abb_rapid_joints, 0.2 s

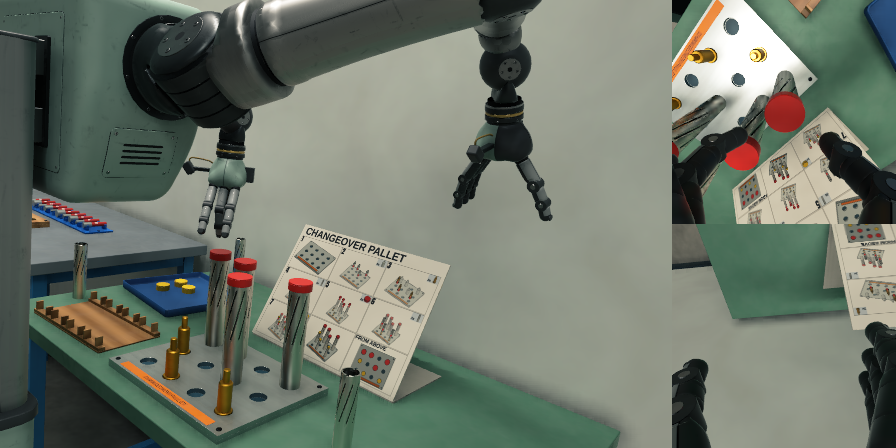R joints 144 64 -133 104 -74 10 37, 562 -426 426, 35 0 -94, 1 100 0, 126, tips 0 -75 145, 23 74 147, 0 74 147, -23 74 147. L joints 113 29 -112 129 -70 10 48, 393 106 283, -1 0 -100, 77 64 -1, 60, tips 0 39 145, 23 -98 133, 0 -38 147, -23 -95 135. Torso joints 874. Base. Camera -347 -810 524, 76 63 -18, 65 -75 12
T_ROB_R: MoveAbsJ [143.7,64.1,-133.3,104.5,-74.0,10.2,36.8], vmax, fine, tool0;
T_ROB_R: g_MoveTo 126.1;
T_ROB_R: Set_thumb [0.0,-75.3,145.1];
T_ROB_R: Set_index [23.0,73.7,146.7];
T_ROB_R: Set_middle [0.0,73.7,146.7];
T_ROB_R: Set_ring [-23.0,73.7,146.7];
T_ROB_L: MoveAbsJ [113.3,28.6,-111.5,128.6,-69.5,10.4,47.5], vmax, fine, tool0;
T_ROB_L: g_MoveTo 60.0;
T_ROB_L: Set_thumb [0.0,39.3,145.1];
T_ROB_L: Set_index [23.0,-97.8,133.2];
T_ROB_L: Set_middle [0.0,-38.4,146.5];
T_ROB_L: Set_ring [-23.0,-94.8,135.2];
Set_torso [874.0];
Set_base [0.0,0.0,0.0];

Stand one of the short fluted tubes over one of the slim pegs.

T_ROB_R: MoveAbsJ [143.6,64.0,-133.3,104.4,-74.0,10.3,36.8], vmax, fine, tool0;
T_ROB_R: Set_index [23.0,73.6,146.8];
T_ROB_R: Set_middle [0.0,73.6,146.8];
T_ROB_L: MoveAbsJ [113.9,28.7,-111.1,128.5,-69.9,11.3,47.4], vmax, fine, tool0;
T_ROB_L: g_MoveTo 60.3;
T_ROB_L: Set_thumb [0.0,39.4,145.4];
T_ROB_L: Set_index [23.0,-101.9,129.5];
T_ROB_L: Set_middle [0.0,-38.3,146.1];
T_ROB_L: Set_ring [-23.0,-101.6,129.9];
